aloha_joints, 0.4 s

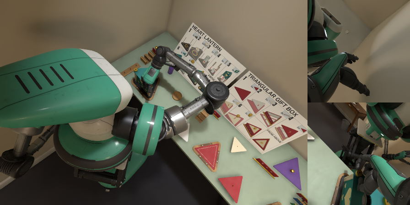R joints 104 53 -103 110 128 -90 -104, 345 -157 131, -1 1 -100, -92 38 2, 8, tips 6 30 107, 30 63 108, 6 45 71, -10 42 63, -22 40 57. L joints -54 14 1 132 20 87 -73, 223 305 240, 53 65 54, 3 62 -78, 96, tips 15 12 123, 21 -106 124, 4 -106 125, -13 -107 122, -28 -104 102. Torso joints 240. Base. Camera -99 -195 945, 40 0 -92, 22 -97 10
[-0.938, 0.240, 0.020, 2.308, 0.349, 1.514, -1.276, 1.00, 0.015, 0.012, 0.123, 0.021, -0.106, 0.124, 0.004, -0.106, 0.125, -0.013, -0.107, 0.122, -0.028, -0.104, 0.102, 1.813, 0.927, -1.798, 1.915, 2.235, -1.572, -1.822, 0.09, 0.006, 0.030, 0.107, 0.030, 0.063, 0.108, 0.006, 0.045, 0.071, -0.010, 0.042, 0.063, -0.022, 0.040, 0.057, 0.240, 0.000, 0.000, 0.000]

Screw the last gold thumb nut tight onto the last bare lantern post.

[-0.938, 0.240, 0.020, 2.308, 0.349, 1.514, -1.276, 1.00, 0.015, 0.012, 0.123, 0.021, -0.106, 0.124, 0.004, -0.106, 0.125, -0.013, -0.107, 0.122, -0.028, -0.104, 0.102, 1.813, 0.927, -1.798, 1.915, 2.235, -1.572, -1.822, 0.00, 0.011, 0.038, 0.105, 0.026, 0.054, 0.107, 0.006, 0.045, 0.070, -0.010, 0.042, 0.063, -0.022, 0.040, 0.058, 0.240, 0.000, 0.000, 0.000]
